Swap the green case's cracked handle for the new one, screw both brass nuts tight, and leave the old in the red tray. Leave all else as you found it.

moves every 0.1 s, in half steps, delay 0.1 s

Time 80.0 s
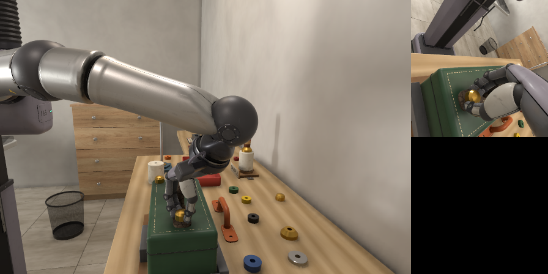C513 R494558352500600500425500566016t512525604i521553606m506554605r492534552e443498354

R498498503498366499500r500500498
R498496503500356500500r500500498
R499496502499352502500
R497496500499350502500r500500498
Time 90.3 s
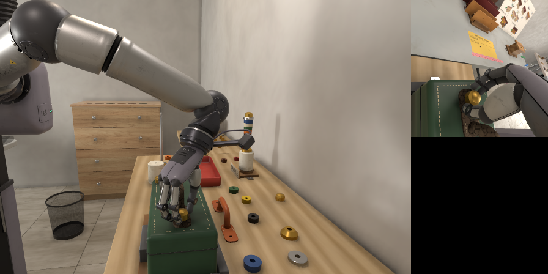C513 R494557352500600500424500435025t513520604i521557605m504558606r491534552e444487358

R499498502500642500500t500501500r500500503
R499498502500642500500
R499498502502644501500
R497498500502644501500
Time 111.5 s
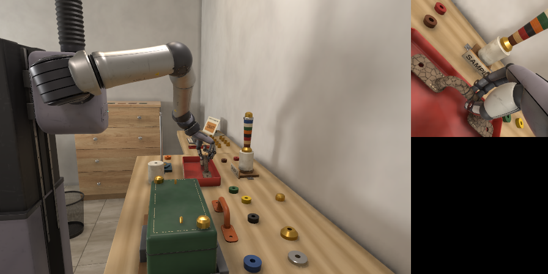C513 R506577491500600500600500508011t512527604i519550605m505550605r491536547e483489428

hold
R498506499
hold
hold
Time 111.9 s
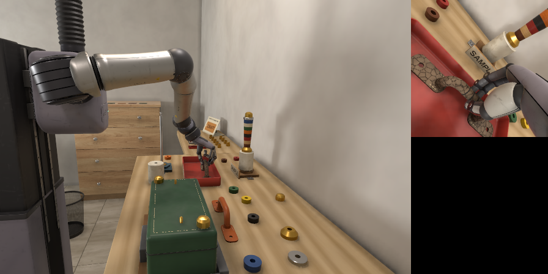C513 R506580491500600500600500508011t512527604i519550605m505550605r491536547e484490429

Rt500511497i499494498m500495498
R500496500t500504499i500498499m500498499
R500494500t500499500i500501500m500501500
R500490500t500498500i500502500m500502500
R497476500t500497500i500503500m500503500
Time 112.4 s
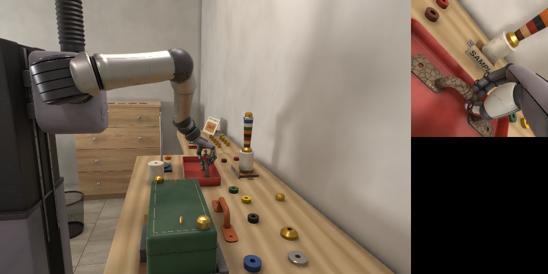C513 R506579491500600500600500508014t512525605i520551606m505552605r491536547e484490428

R497458500t500496500i500504500m500504500
R497430500t501489500i500512500m500512500r500499503
R498406499500502500500t501491500r500499504
R499382494500516500500r500499505
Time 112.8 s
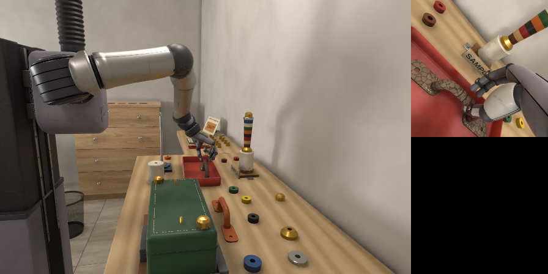C513 R506572491500600500600500508030t512518605i520560606m505560605r491535549e483483426

R500370486500536500500r500499505
R504378456499568502500
R508398425499596502500
R513434392499616502500r500500501
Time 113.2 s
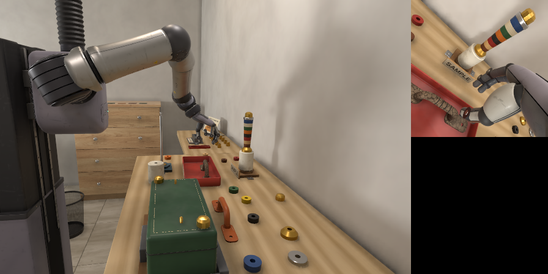C513 R506552487500600501599500484038t513514605i519564606m505565605r491534554e481473422

R515464371499626502500
R518484359498630499500
R519494355497632500500
R520498353497632500500
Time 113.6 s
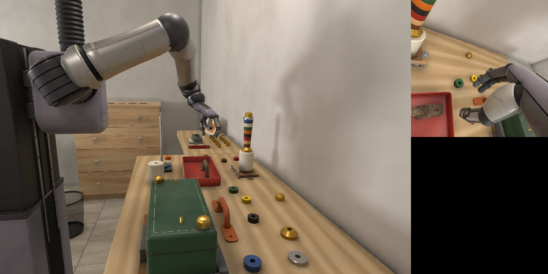C513 R509546467500600501566501425038t513514605i519564606m505565605r491534555e483471416

R520500353497630500500
R519502352497630500500
R519502352497630500500
R517502353499632502500
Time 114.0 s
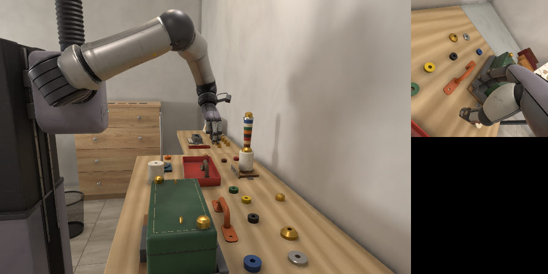C513 R512546444500600501500501400038t513514605i519564606m505565605r491534555e486472402

R519502355499632502500
R518512356499630502500
R517528365497630500500
R513558392499628502500
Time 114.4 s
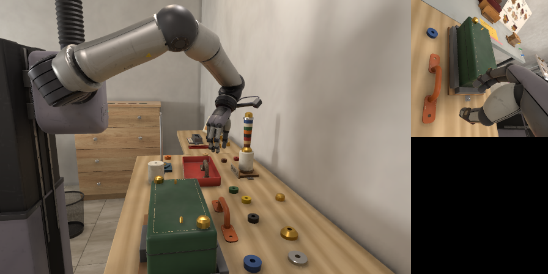C513 R515547420500600501433501426038t513514605i519564606m505565605r491534555e487475385

R508584423499622502500
R504594456499590502500
R502590480498554499500
R499574494
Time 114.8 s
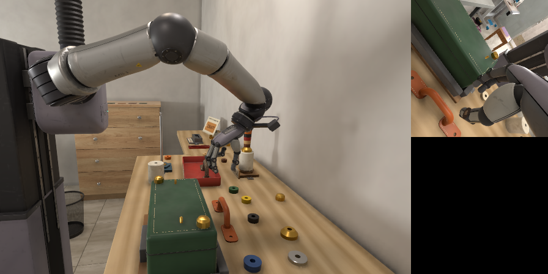C513 R517560407499600500402500479038t513514605i519564606m505565605r491534555e487484376

R497556500
R499534502
R499516502500500500500
hold
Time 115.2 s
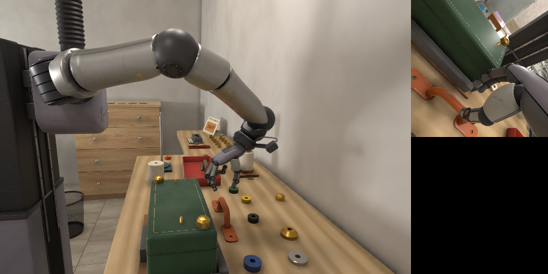C513 R517569407500600500401500485038t513514605i519564606m505565605r491534555e488488377

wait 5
R498498503
hold
hold
R498512503
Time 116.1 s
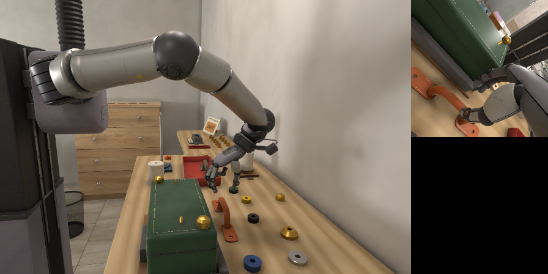C513 R517569407500600500401500485038t513514605i519564606m505565605r491534555e489489377

R498524503
R499534504500502500500
R501536506
R498538506
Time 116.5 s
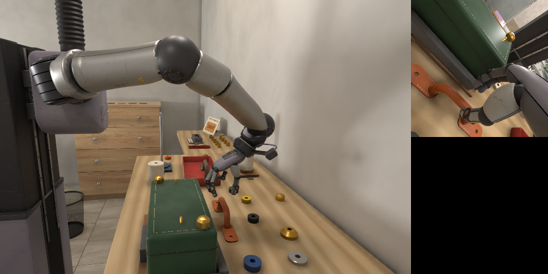C513 R517574408500600500401500486038t513514605i519564606m505565605r491534555e489491378

R498538506
R499532504
R499524504
R498514503
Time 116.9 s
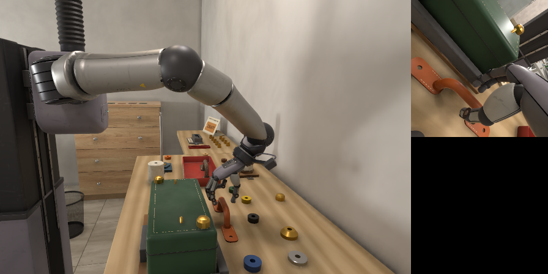C513 R517580408500600500401500486038t513514605i519564606m505565605r491534555e490495380

R499506502
hold
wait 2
Rt500505500i500495500m501496500
Rt500512500i500488500m501488500
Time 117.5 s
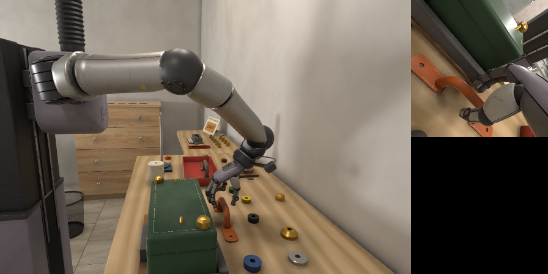C513 R517581408500600500401500486038t513514605i519564606m505565605r491534555e490496380

Rt500512500i500487500m500488500
Rt500510500i500494500m500494500
Rt500504500i500496500m500495500
Rt500501499i500497499m500499499
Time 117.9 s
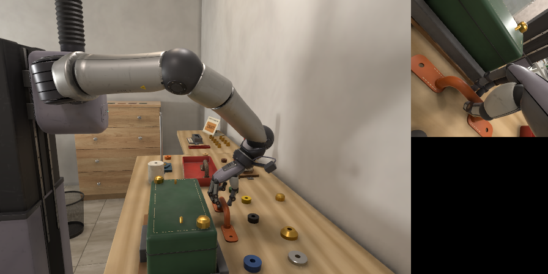C513 R517580408500600500401500486015t513526605i520553606m505553606r491534555e490496380

Rt500505498i500494498m500496498r500500499
Rt501512496i499493498m499495498r500500497
Rt501514495i499494498m499495498
R498488503i499493498m500494498
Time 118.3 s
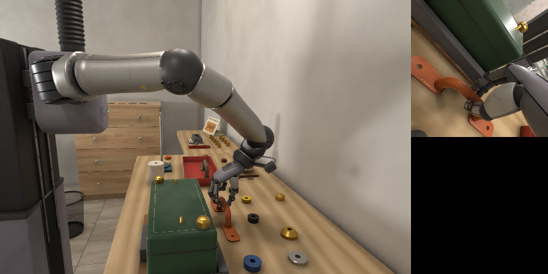C513 R517581408500600500401500486012t513527604i520551605m505551605r491534553e490496380

R498476503m500494498r500500498
R499454502r500500498
R497436500t502512496r500500498
R497414500
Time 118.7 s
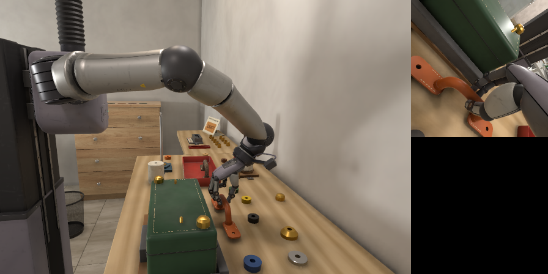C513 R517576408500600500401500486011t513527604i520551605m505551605r491534551e490492379

R497398500r500501498
R498386503
R498384503
R496384502r500501498
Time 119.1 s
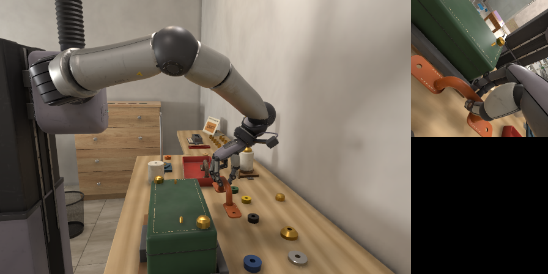C513 R517560408500600500401500486011t513527604i520551605m505551605r491535549e487483375

R497388500
R497400500
R499416502
R498444503
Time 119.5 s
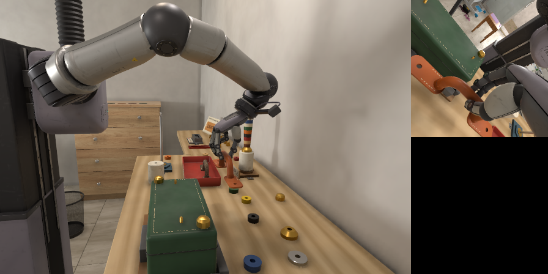C513 R517543408500600500401500486011t513527604i520551605m505551605r491536547e484476374

R498468503
hold
hold
hold
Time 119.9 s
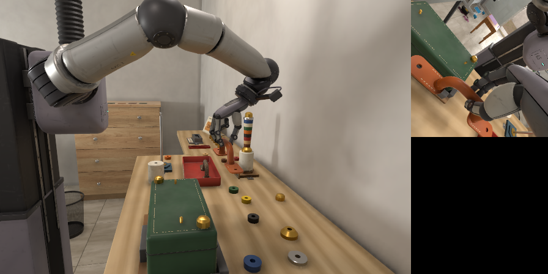C513 R517538408500600500401500486011t513527604i520551605m505551605r491536547e483474374

hold
B496500500
B485500500
B470500500
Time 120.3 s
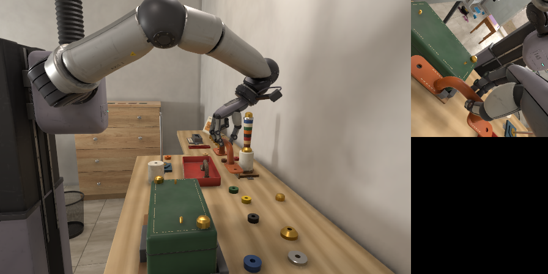C513 R516538408499600500401499486011t513527604i520551605m505551605r491536547e481474373

B456500500
Ri498492497 B447500500
B443500500
B445499500
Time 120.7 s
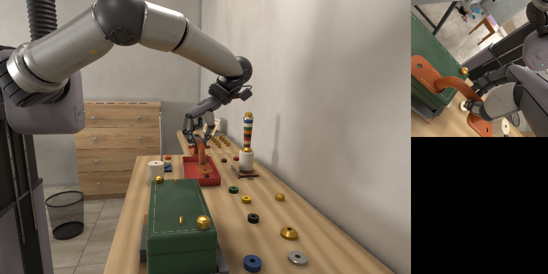C513 R493537404500600500401500486011t513527604i520550605m505551605r491536547e460474369

B452499500
B464500500
B479500500
hold
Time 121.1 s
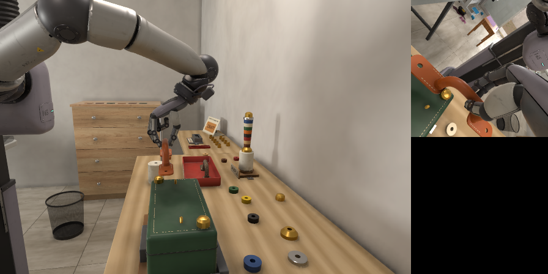C513 R477537401500600500401500486011t513527604i519550605m505551605r491536547e444474367

hold
hold
hold
hold
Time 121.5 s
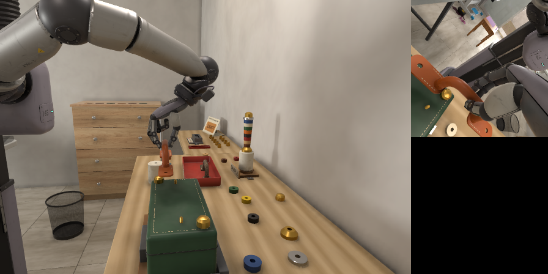C513 R479538402500600500401500486011t513527604i519550605m505551605r491536547e444474367

hold
hold
hold
R508498481499500504500
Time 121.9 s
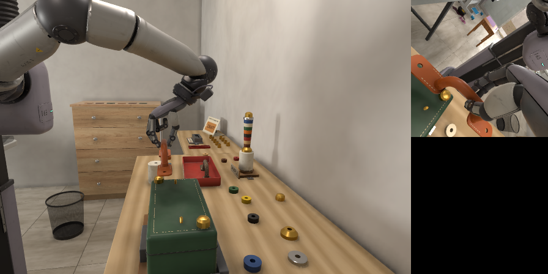C513 R478538402500600500401500486011t513527604i519550605m505551605r491536547e444474367

R517498455500500507500
R531500424
R539500403
R543500393499498502500
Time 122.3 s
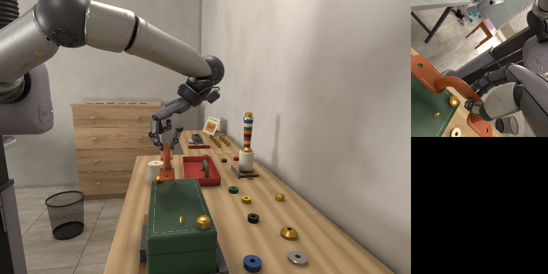C513 R483538392497600501401497486011t513527604i519550605m505551605r491536547e444477365

R540502394
R534516414500496500500
R525530437
R514536463
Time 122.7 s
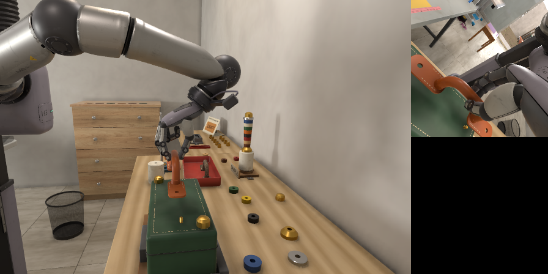C513 R489540376496600501401496485011t513527604i519550605m505551605r491536547e445481363

R506534485
R501522496
hold
R497502500498500499500
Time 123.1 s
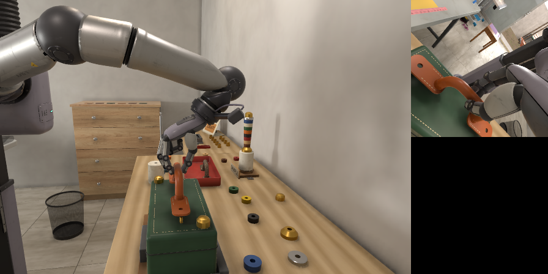C513 R490545374496600501401496484011t513527604i519550605m505551605r491536547e446483363

hold
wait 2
R498502503
R498506506501500498500t501512496
R498508506
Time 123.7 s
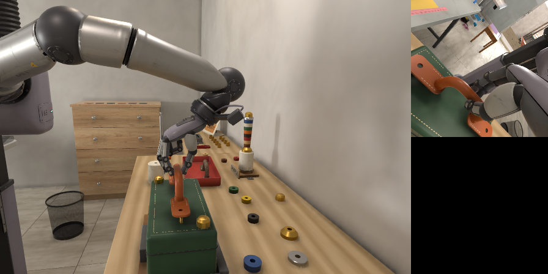C513 R489545374496600500401496484011t513527604i519550605m505551605r491536547e446483363

R498508503
R497508500
R497508500
R497508500
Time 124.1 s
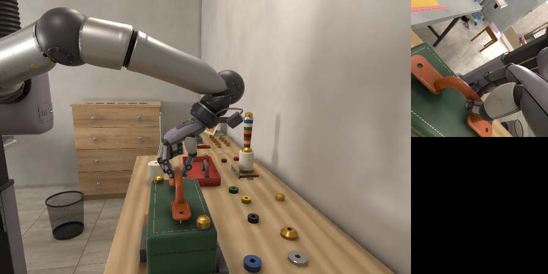C513 R490547374497600501401497484011t513527604i519550605m505551605r491536547e446484362

R498508503
R498506503
hold
hold
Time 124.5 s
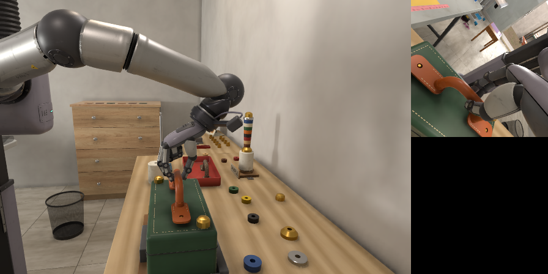C513 R489549374497600501401497484011t513527604i519550605m505551605r491536547e446484363

hold
R499504502
R499508502
R497510500
R497508500
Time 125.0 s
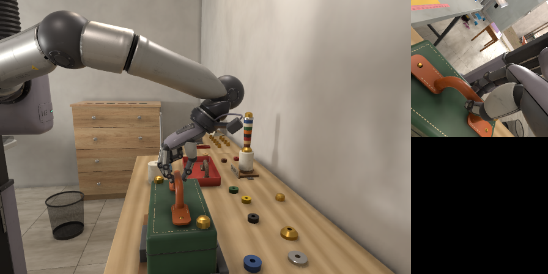C513 R490550374497600501401497484011t513527604i519550605m505551605r491536547e446485363

hold
hold
R497500500500500497500t501509498i499494498m500496498
R496498502499498494500t500503499i500498499m500499499
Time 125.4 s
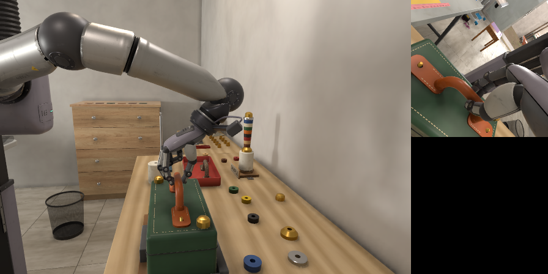C513 R489550374497600501401497484011t513526604i519550605m505551605r491536547e446485363

R496496502t500499500i500501500m500501500
R499490502t500498500i500502500m500503500
R500478500500500497500t500497500i500503500m500504500
R502466497t500496500i500504500m500504500
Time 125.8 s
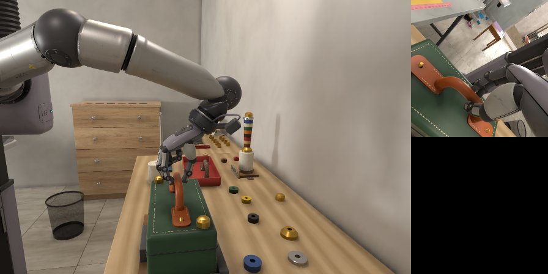C513 R490549374499600500401500483016t513524604i519552605m505553605r491536547e445484362

R505462489t500494500i500509500m500508500r500499504
R511464481500494500500
R517472473500456500500r500499505e501484513
R520482468500416500500t500498500r500499505e496468517
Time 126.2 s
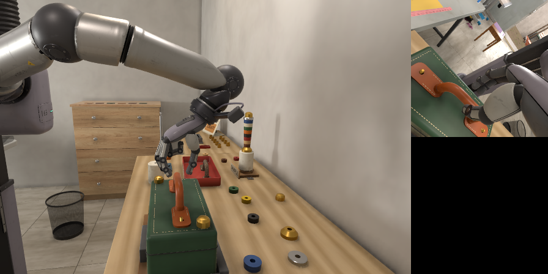C513 R491544371500600500402500478030t512518604i519561605m505561605r491535551e445482362

R520490465498382499500
R521494463498368499500
R522498462498362499500r500500501
R523498460500362500500
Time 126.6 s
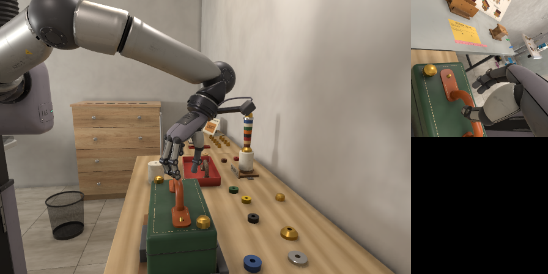C513 R495543365501600500438501421031t512517604i519561605m505561605r491534555e442475361

R522498462499360502500
R524498463498362499500
R523500464498360499500
R523502464498362499500
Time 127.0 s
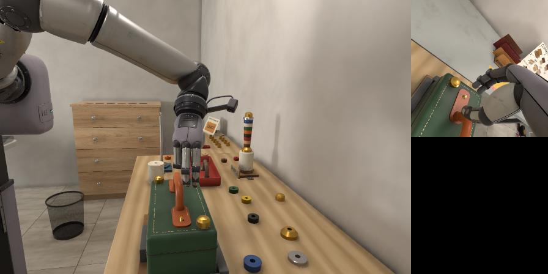C513 R499543358500600501511501401031t512517604i519561605m505561605r491534555e433472350

R521506466498360499500
R520512468500362500500
R516522474500360500500
R512532479500368497500
